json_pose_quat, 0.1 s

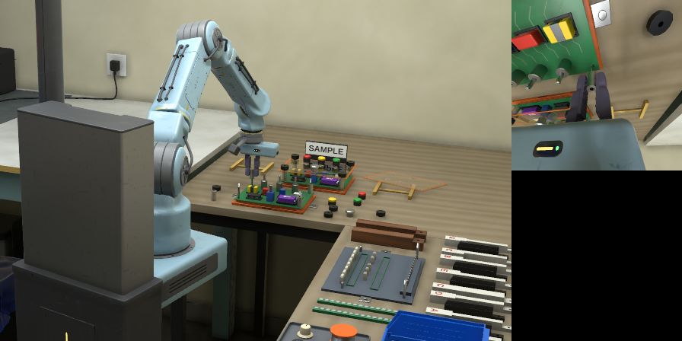R 638 114 59, 0 0 -100, -24 97 0, 12. Base. Camera -1338 -1069 775, 82 48 -30, 52 -85 4
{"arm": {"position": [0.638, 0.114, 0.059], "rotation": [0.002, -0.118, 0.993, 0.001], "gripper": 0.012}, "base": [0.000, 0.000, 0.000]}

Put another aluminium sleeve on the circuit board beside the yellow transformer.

{"arm": {"position": [0.638, 0.114, 0.041], "rotation": [0.001, -0.118, 0.993, 0.001], "gripper": 0.000}}
